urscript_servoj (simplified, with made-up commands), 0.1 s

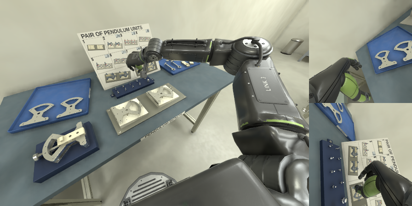R joints 107 35 -106 89 71 -36 4, 646 -102 97, 52 -14 -84, 53 83 18, 9, tips 15 30 125, 15 63 125, 6 43 74, -10 40 66, -22 39 59. L joints 109 86 -75 104 80 -91 30, 420 481 181, 1 0 -100, -96 -26 0, 80, tips 15 1 124, 24 -95 125, 7 -94 125, -10 -40 66, -22 -39 60. Torso joints 290. Base. Camera 97 -24 408, 64 -22 -74, -33 -94 0
right: servoj([1.8756, 0.6109, -1.8508, 1.5504, 1.2311, -0.6289, 0.0775])
right: rq_move(232)
right: set_thumb([0.015, 0.030, 0.125])
right: set_index([0.015, 0.063, 0.125])
right: set_middle([0.006, 0.043, 0.074])
right: set_ring([-0.010, 0.040, 0.066])
right: set_little([-0.022, 0.039, 0.059])
left: servoj([1.9001, 1.5045, -1.3045, 1.8072, 1.3923, -1.5838, 0.5192])
left: rq_move(42)
left: set_thumb([0.015, 0.001, 0.124])
left: set_index([0.024, -0.095, 0.125])
left: set_middle([0.007, -0.094, 0.125])
left: set_ring([-0.010, -0.040, 0.066])
left: set_little([-0.022, -0.039, 0.060])
set_torso([0.290])
set_base([0.000, 0.000, 0.0000])

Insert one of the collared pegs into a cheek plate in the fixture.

right: servoj([1.9073, 0.5835, -1.8832, 1.5552, 1.3381, -0.7358, 0.1607])
right: rq_move(233)
right: set_thumb([0.015, 0.030, 0.124])
right: set_index([0.015, 0.064, 0.126])
right: set_little([-0.021, 0.039, 0.059])
left: set_index([0.024, -0.096, 0.125])
left: set_little([-0.021, -0.039, 0.059])
set_base([0.000, 0.000, -0.0004])
